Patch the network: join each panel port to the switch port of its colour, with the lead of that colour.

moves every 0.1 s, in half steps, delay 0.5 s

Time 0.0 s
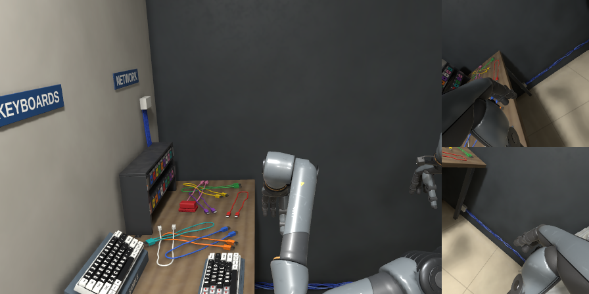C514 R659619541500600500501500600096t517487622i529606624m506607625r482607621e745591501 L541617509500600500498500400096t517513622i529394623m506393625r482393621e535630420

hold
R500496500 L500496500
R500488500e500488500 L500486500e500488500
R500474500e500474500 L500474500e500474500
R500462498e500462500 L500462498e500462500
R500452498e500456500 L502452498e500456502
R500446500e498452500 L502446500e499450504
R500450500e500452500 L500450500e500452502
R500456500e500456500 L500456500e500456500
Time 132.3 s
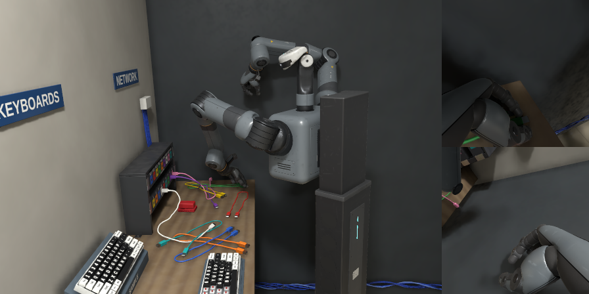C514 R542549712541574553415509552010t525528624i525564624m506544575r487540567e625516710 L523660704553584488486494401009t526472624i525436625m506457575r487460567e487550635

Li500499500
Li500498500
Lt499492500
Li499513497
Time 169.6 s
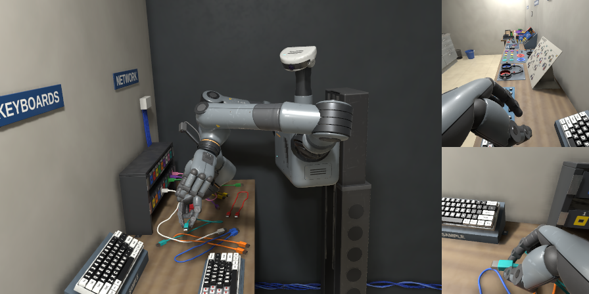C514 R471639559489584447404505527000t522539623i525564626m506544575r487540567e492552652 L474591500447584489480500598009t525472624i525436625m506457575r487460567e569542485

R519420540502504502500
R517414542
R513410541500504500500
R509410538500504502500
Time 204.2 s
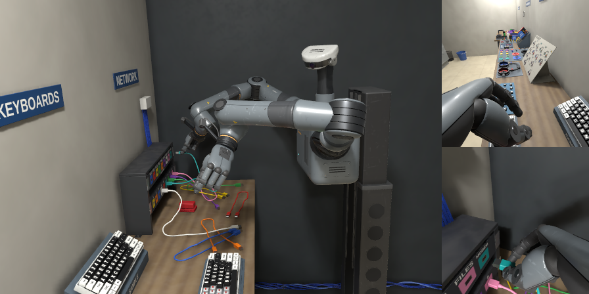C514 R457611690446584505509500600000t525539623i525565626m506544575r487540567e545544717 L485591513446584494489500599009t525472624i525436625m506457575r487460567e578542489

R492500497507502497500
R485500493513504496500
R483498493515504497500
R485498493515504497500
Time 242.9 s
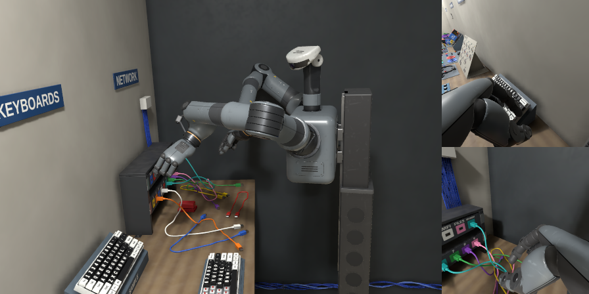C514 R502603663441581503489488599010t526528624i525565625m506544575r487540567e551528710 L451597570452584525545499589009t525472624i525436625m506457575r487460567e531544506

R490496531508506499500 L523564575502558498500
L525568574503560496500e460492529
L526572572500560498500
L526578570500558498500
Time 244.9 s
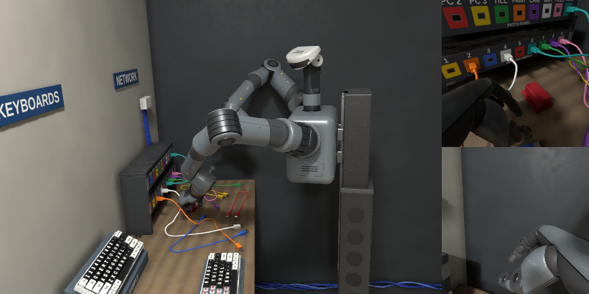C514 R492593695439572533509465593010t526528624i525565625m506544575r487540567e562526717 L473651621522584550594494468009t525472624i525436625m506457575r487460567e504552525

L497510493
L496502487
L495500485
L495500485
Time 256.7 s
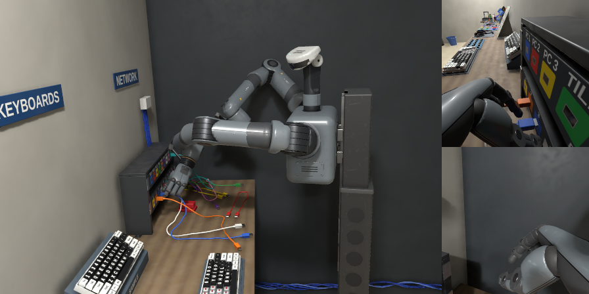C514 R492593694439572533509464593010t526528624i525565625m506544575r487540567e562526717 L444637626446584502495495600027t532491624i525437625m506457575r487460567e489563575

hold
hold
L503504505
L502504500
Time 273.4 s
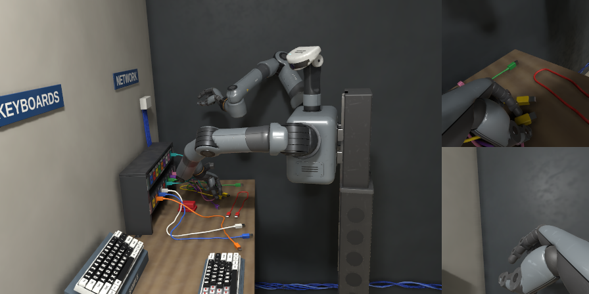C514 R480554700415531543514435574010t526528624i525565625m506544575r487540567e574518716 L492660673525596485464495407009t525472624i525436624m506457575r487460567e490575584

Li498518494
Li499516494
Lt500491498
Lt501485497
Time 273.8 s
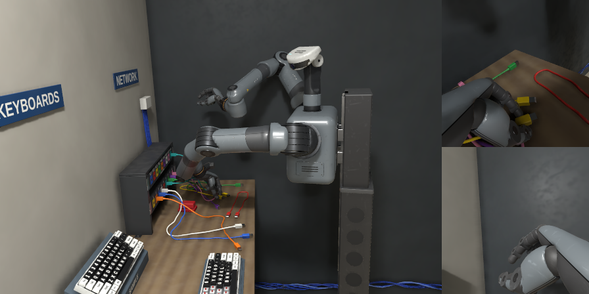C514 R480554700415531543514435574010t526528624i525565625m506544575r487540567e574518716 L492659674525596485464495407008t525472624i525437626m506457575r487460567e490575584

Lt501479494
Lt502474491
Lt502472490
Lt502471489
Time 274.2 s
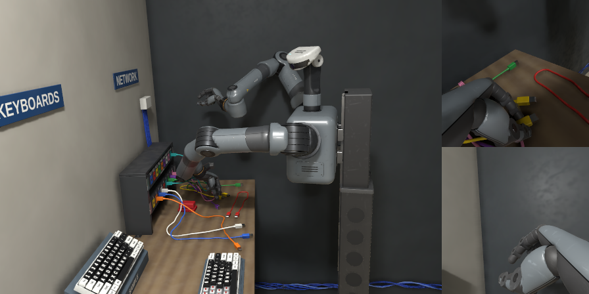C514 R480554700415531543514435574010t526528624i525565625m506544575r487540567e574518716 L492660674525596485464495407003t525470625i524444624m506457575r487460567e490575584

hold
hold
L521492498
L541478495
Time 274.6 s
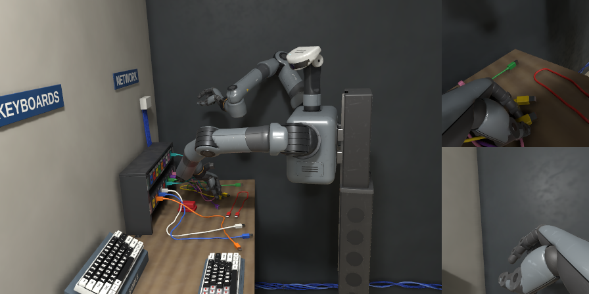C514 R480554700415531543514435574010t526528624i525565625m506544575r487540567e574518716 L492660673525596485464494407001t525466625i525441624m506457575r487460567e490575584

L565460487500504500500
L585446477500512500500
L588442463500528498500
L579446455499542496500
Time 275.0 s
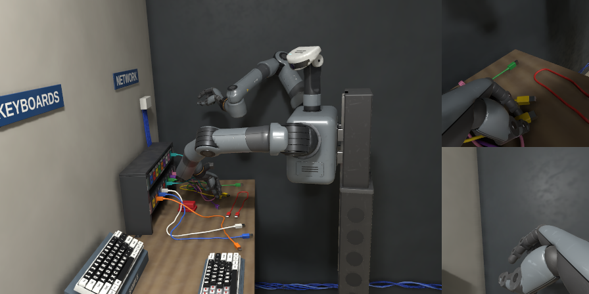C514 R480554700415531543514435574010t526528624i525565625m506544575r487540567e574518716 L492659673525596485464495407000t525462624i525437625m506457575r487460567e490575584

L562456450499550496500
L548462448497552495500e504474501
L534468447497552495500
L526472448497552495500
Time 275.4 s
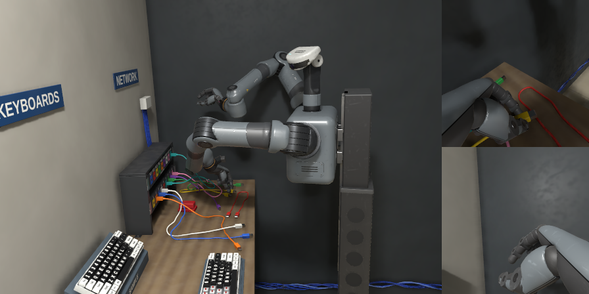C514 R480554700415531543514435574010t526528624i525565625m506544575r487540567e574518716 L508650669523596483458495409000t525460624i525436626m506457575r487460567e490566580

L516478446497552495500
L508480446496552497500
L502482445496552497500
L495484446494552497500
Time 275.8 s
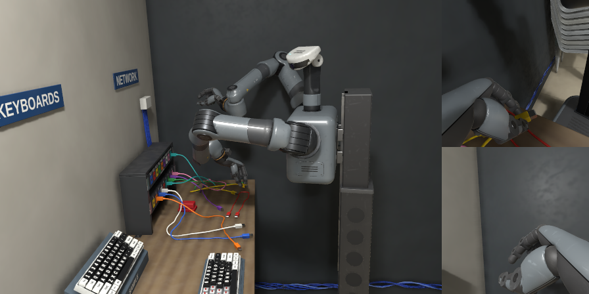C514 R480554700415531543514435574010t526528624i525565625m506544575r487540567e574518716 L520641658518595475429495430000t525460624i525436626m506457575r487460567e490558577

L489486447494552497500
L483486448496552499500
L479488447496552499500
L475490449494552499500
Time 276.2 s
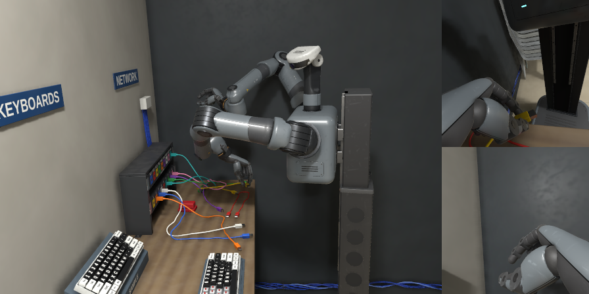C514 R480554700415531543514435574010t526528624i525565625m506544575r487540567e574518716 L523636647509594469408496462000t525460624i525436626m506457575r487460567e491555577

L468492450494552499500
L464494453496552499500
L459494454496552501500
L455494455496552501500
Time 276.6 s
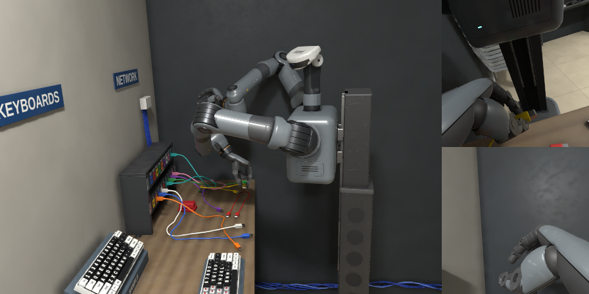C514 R480554700415531543514435574010t526528624i525565625m506544575r487540567e574518716 L520633635497594465400497499000t525460624i525436626m506457575r487460567e491553577

L449496456494550501500e507478497
L445498458494550501500
L442500461495552503500
L438502462497552504500
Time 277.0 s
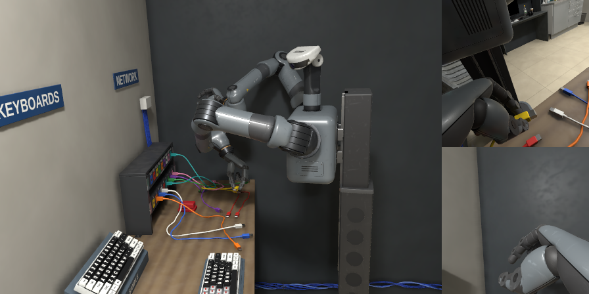C514 R480554700415531543514435574010t526528624i525565625m506544575r487540567e574518716 L513632624484593466407498537000t525460624i525436626m506457575r487460567e492550577

L431502465495552503500
L424502468495550503500
L420504471497550504500
L413506476497552504500
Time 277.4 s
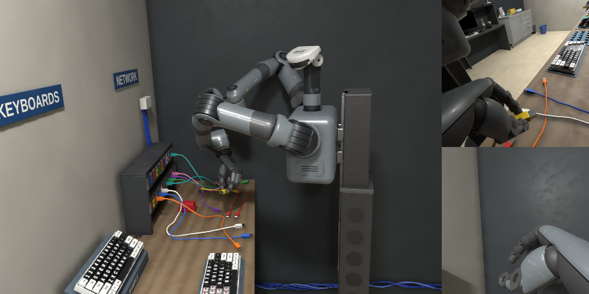C514 R480554700415531543514435574010t526528624i525565625m506544575r487540567e574518716 L502631615472592472427498569000t525460624i525436626m506457575r487460567e493546576

L404508479497552504500
L395512483497550504500e504488476
L388514490499546504500e503494482
L389514496499540504500
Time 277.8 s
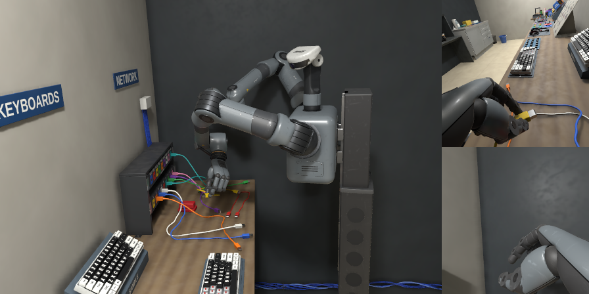C514 R480554700415531543514435574010t526528624i525565625m506544575r487540567e574518716 L486632608461591483458499591000t525460624i525436626m506457575r487460567e494542571

L407512499500526502500
L433510500
L465506502500504502500
L487502502
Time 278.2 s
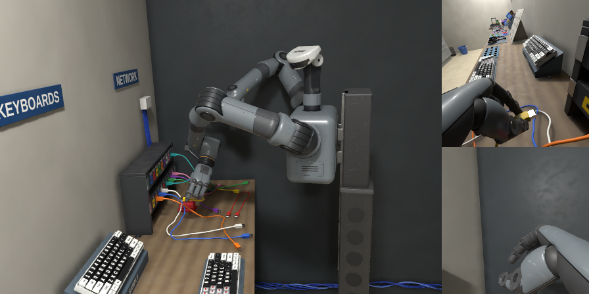C514 R480553700415531543514435574010t526528624i525565625m506544575r487540567e574517716 L465634605456590498494500600000t525460624i525436626m506457575r487460567e495540566

hold
hold
hold
hold
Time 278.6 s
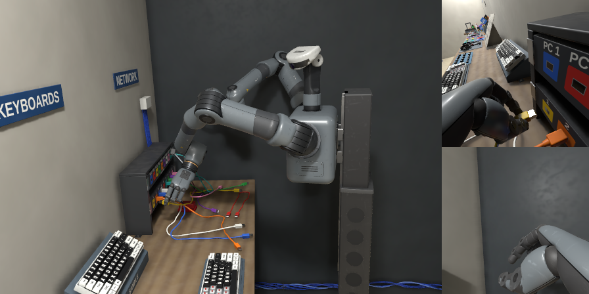C514 R480554700415531543513435574010t526528624i525565625m506544575r487540567e574518716 L448636605455589504510500600000t525460624i525436626m506457575r487460567e494542564

hold
hold
hold
hold
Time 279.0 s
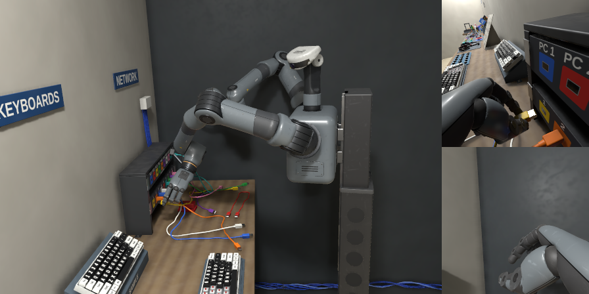C514 R480554700415531543514435574010t526528624i525565625m506544575r487540567e574518716 L447636605455589505511500599000t525460624i525436626m506457575r487460567e494542564

hold
hold
hold
hold
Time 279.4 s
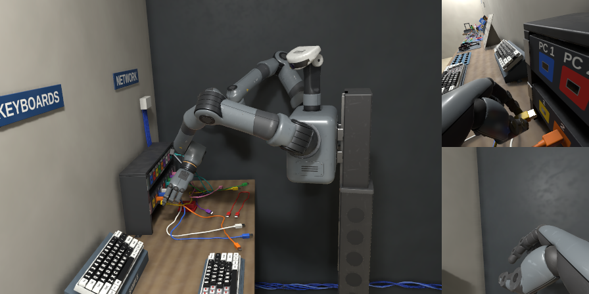C514 R480554700415531543514435574010t526528624i525565625m506544575r487540567e574518716 L447637605455589505511500599000t525460624i525436626m506457575r487460567e494542564

hold
hold
hold
hold
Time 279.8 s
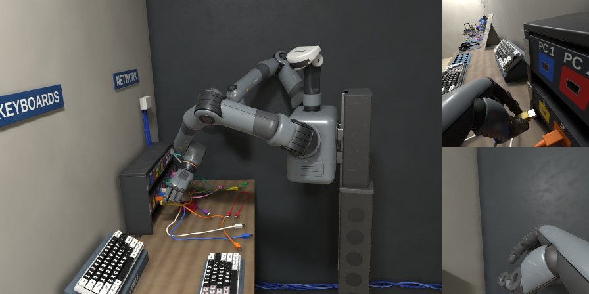C514 R480554700415531543514435574010t526528624i525565625m506544575r487540567e574518716 L447637605455589505511500599000t525460624i525436626m506457575r487460567e494542564

hold
hold
hold
hold
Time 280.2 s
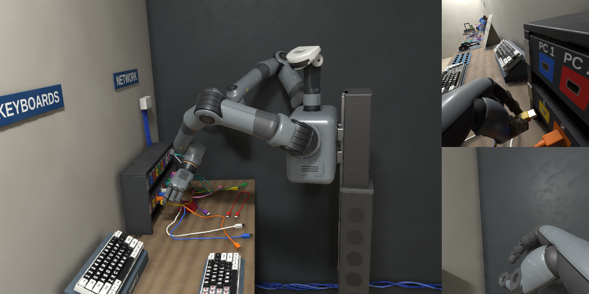C514 R480554700415531543514435574010t526528624i525565625m506544575r487540567e574518716 L447637605455589505511500599000t525460624i525436626m506457575r487460567e494542564

L496500501497496495500
L491500504496492491500
L489500506494492489500
L489502504494492491500
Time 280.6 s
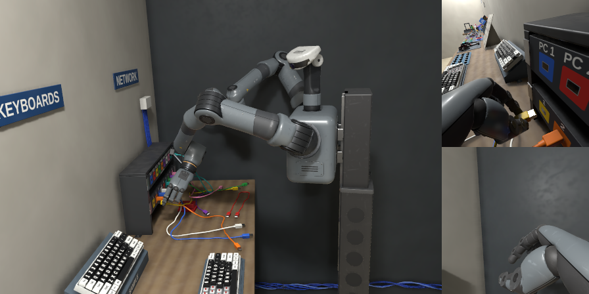C514 R480554700415531543514435574010t526528624i525565625m506544575r487540567e574518716 L447637605455589505511500599000t525460624i525436626m506457575r487460567e494542564

L489500504494492491500
L491500504496492491500
L491500503497496493500
L491500503
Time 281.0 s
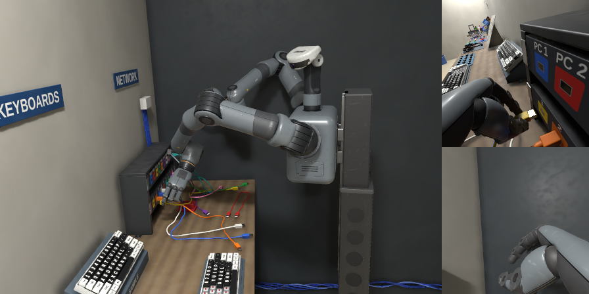C514 R480554700415531543514435574010t526528624i525565625m506544575r487540567e574518716 L446636606458591501507502600000t525460624i525436626m506457575r487460567e494543566

L492498501
L490496500
L490496500
L492498501
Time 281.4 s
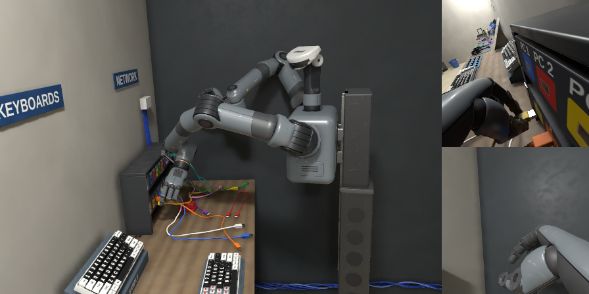C514 R480554700415531543514435574010t526528624i525565625m506544575r487540567e574518716 L444637606465594495502506600000t525460624i525436626m506457575r487460567e493546569

hold
hold
hold
hold
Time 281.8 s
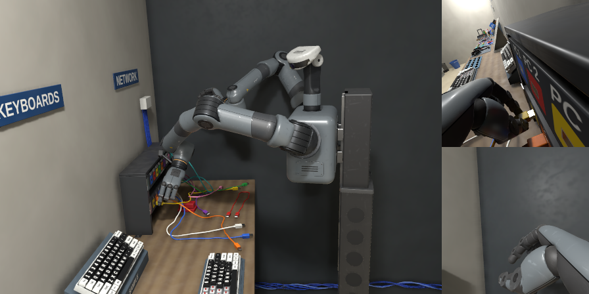C514 R480554700415531543514435574010t526528624i525565625m506544575r487540567e574518716 L442637607466594495502506600000t525460624i525436626m506457575r487460567e492547570

L496500499
hold
hold
L494500501
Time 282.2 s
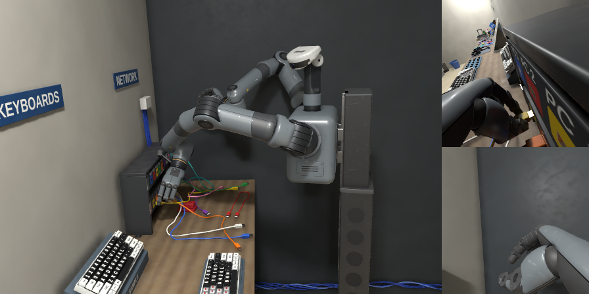C514 R480554700415531543514435574010t526528624i525565625m506544575r487540567e574518716 L441636607466594495502506600000t525460624i525436626m506457575r487460567e492547570

L490500500
hold
hold
hold
Lt501506501i499509497
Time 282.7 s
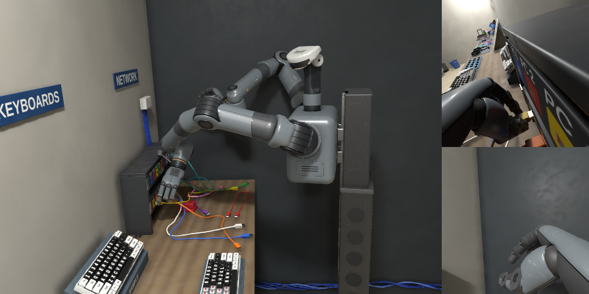C514 R480554700415531543514435574010t526528624i525565625m506544575r487540567e574518716 L441636607465594495502506600000t525460624i525436626m506457575r487460567e492547570

Lt502518500i500498499
Lt504517499i501495499
Lt503518497i501493499
Lt499504500i500498500
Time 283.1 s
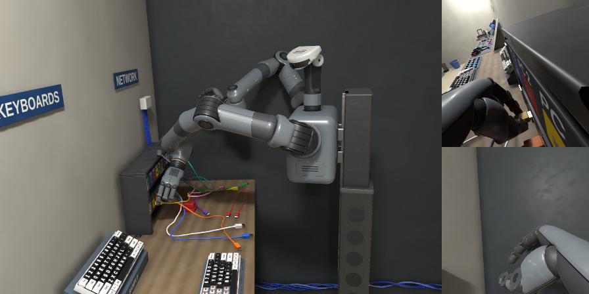C514 R480553700415531543514435574010t526528624i525565625m506544575r487540567e574518716 L441636607466594495502506600000t525460624i525435626m506457575r487460567e492547570

Lt496501502i500503500
L501500504500500500500t494496503
Lt493496502i500503500
Lt494498502
